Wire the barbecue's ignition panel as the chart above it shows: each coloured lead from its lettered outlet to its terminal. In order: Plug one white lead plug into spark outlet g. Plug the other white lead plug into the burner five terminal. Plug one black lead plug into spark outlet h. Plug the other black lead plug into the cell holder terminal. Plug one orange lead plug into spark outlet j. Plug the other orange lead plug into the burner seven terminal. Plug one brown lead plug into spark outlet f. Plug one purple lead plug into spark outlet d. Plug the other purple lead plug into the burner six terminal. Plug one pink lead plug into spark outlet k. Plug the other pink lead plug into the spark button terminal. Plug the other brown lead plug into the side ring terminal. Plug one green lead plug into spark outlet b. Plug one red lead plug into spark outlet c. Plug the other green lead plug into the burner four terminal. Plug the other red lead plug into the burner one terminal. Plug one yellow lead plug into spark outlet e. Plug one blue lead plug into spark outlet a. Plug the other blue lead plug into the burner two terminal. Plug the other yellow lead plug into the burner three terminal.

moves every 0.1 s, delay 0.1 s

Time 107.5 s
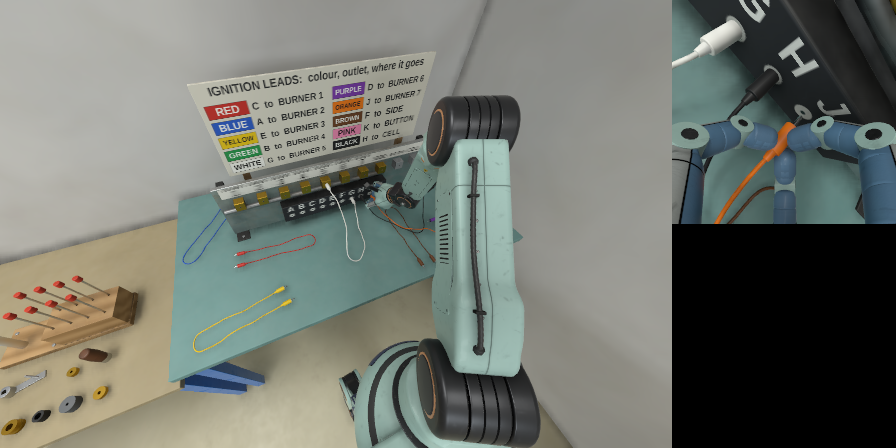C551 R537668413470572563576478562010t500486632i511506632m489507633e549547330

R498500504
R499500504
R499500504
hold
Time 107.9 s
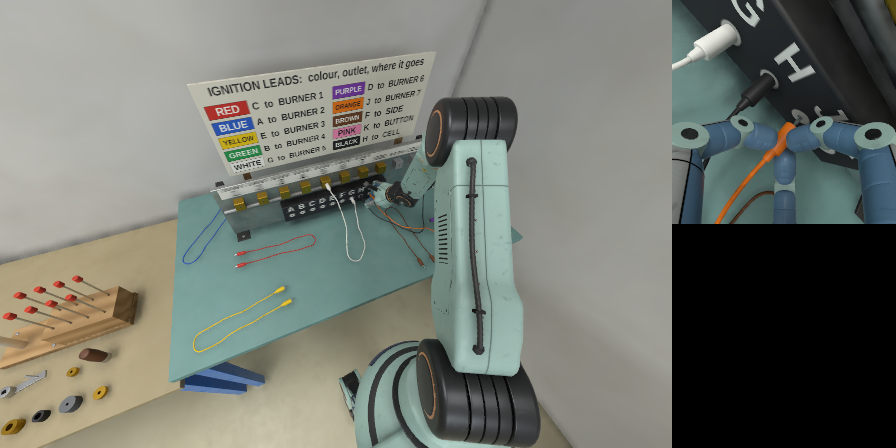C551 R537668414470572562576478562010t500486632i510505631m489507632e549548330

Rt500507495i495498496m506492494
Ri494497496m507491493
Rt500508494i495498497m508490492
R499499501501500501500i498499499
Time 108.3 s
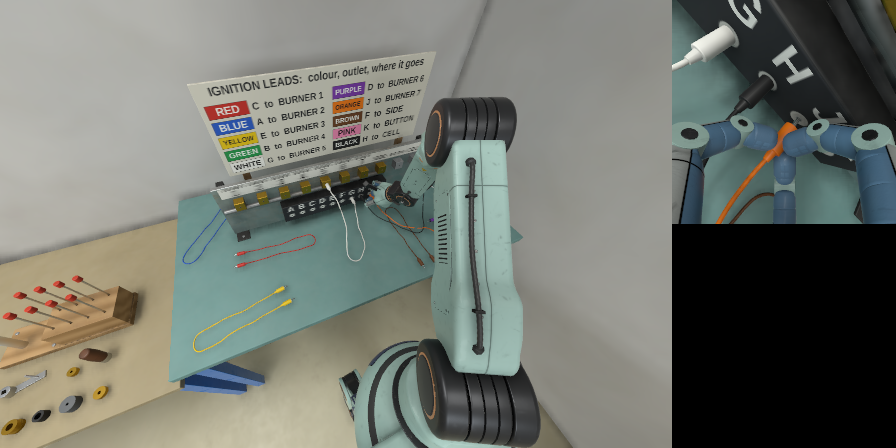C551 R537668415470572562576478562007t500486632i507504628m489507632e549548330

R498499503506501502500t500508495i499500500
R499499504510501503500
R499500504508501502500t500508496i496498498m511494493
R499500504
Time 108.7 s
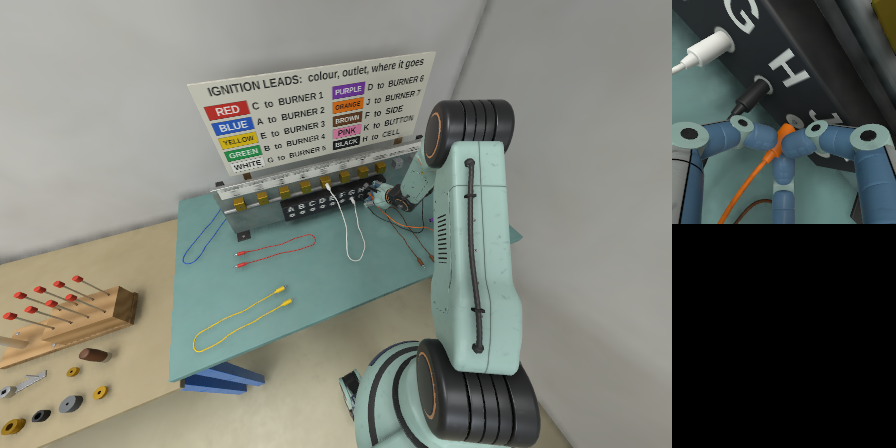C551 R536667416468565569577475558007t500486632i506503628m488507633e550550331

R499500503
R499500503
Rt500505497i500499500m507495495
R499500502t500500499i505503503m501498498
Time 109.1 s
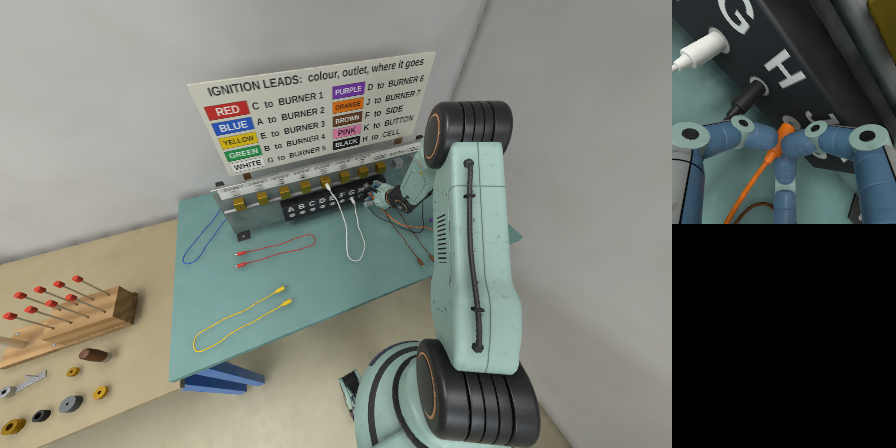C551 R536667416469564570577475558006t500486632i506503628m489508633e549550331

R499500501t500497500i509505504m496501499
R500501499501500501500t500497500i509505504m496501500
R501501496506500504500t500497501i507504503m496501501
R502502493512499508500t500497501i506503503
